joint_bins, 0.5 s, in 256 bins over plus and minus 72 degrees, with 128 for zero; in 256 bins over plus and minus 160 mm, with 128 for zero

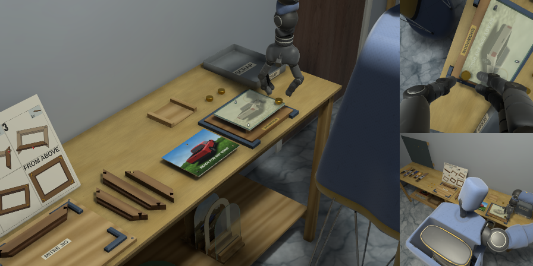R joints 109 52 -117 132 -74 0 147, 566 -274 102, 2 -1 -100, 94 35 1, 42, tips 0 -33 176, 15 31 178, -15 31 178. Torso joints 650. Base. Camera -494 1402 1253, 53 -63 -56, -76 -65 0

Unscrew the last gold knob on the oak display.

127 128 128 128 129 127 128 71 128 128 128 128 128 128 128 128 128 129 128 128 128
